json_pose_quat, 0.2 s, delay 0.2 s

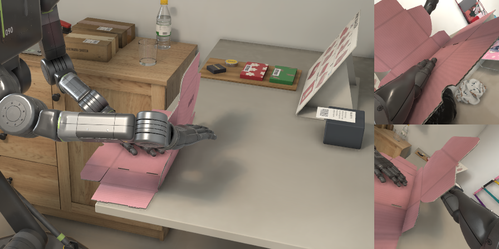R 604 -147 930, 8 27 -96, 25 93 28, 29, tips 54 105 73, 27 143 97, 5 153 102, -17 144 98, -40 123 85. L 413 21 785, 41 -14 -90, -85 29 -43, 31, tips 56 -104 74, 27 -144 96, 5 -157 98, -18 -145 96, -40 -122 86. Base. Camera 962 -1357 1680, -25 85 -46, 95 29 4
{"right": {"position": [0.604, -0.147, 0.930], "rotation": [0.020, 0.131, 0.981, 0.142], "gripper": 0.029, "thumb": [0.054, 0.105, 0.073], "index": [0.027, 0.143, 0.097], "middle": [0.005, 0.153, 0.102], "ring": [-0.017, 0.144, 0.098], "little": [-0.040, 0.123, 0.085]}, "left": {"position": [0.413, 0.021, 0.785], "rotation": [0.128, -0.568, 0.793, -0.182], "gripper": 0.031, "thumb": [0.056, -0.104, 0.074], "index": [0.027, -0.144, 0.096], "middle": [0.005, -0.157, 0.098], "ring": [-0.018, -0.145, 0.096], "little": [-0.040, -0.122, 0.086]}, "base": [0.000, 0.000, 0.000]}

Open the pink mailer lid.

{"right": {"position": [0.531, -0.143, 0.939], "rotation": [0.000, 0.030, 0.996, 0.083], "thumb": [0.058, 0.104, 0.073]}, "left": {"position": [0.410, 0.021, 0.778], "rotation": [0.119, -0.569, 0.796, -0.170], "gripper": 0.028, "thumb": [0.057, -0.103, 0.074], "index": [0.028, -0.138, 0.102], "middle": [0.005, -0.154, 0.102], "ring": [-0.018, -0.142, 0.100], "little": [-0.040, -0.123, 0.086]}}
